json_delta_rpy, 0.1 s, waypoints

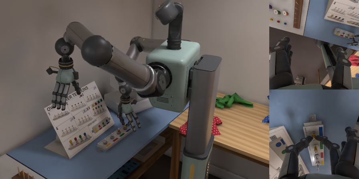R 351 -112 63, 0 1 -100, -97 24 0, 8, tips 0 -15 145, 23 88 139, 0 11 147, -23 89 140. L 409 340 428, 0 0 -100, 0 -100 0, 126, tips 0 76 145, 23 -74 147, 0 -74 147, -23 -74 147. Base. Camera -326 1327 1047, 36 -83 -43, -91 -40 2

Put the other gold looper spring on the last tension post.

{"right": {"position": {"x": 0.0, "y": 0.7, "z": -5.6}, "rotation": {"roll": 0.1, "pitch": 0.0, "yaw": 0.0}, "grip": 0.00, "thumb": {"thumb_x": 0.0, "thumb_y": 4.3, "thumb_z": -1.6}, "index": {"index_x": 0.0, "index_y": 0.1, "index_z": -0.1}, "middle": {"middle_x": 0.0, "middle_y": -6.2, "middle_z": -2.4}, "ring": {"ring_x": 0.0, "ring_y": -0.1, "ring_z": 0.1}}, "left": {"position": {"x": 0.3, "y": 0.2, "z": -0.2}, "rotation": {"roll": 0.0, "pitch": -0.1, "yaw": 0.0}}, "base": {"forward": 0.5, "left": -0.1, "turn_left": 0.0}}
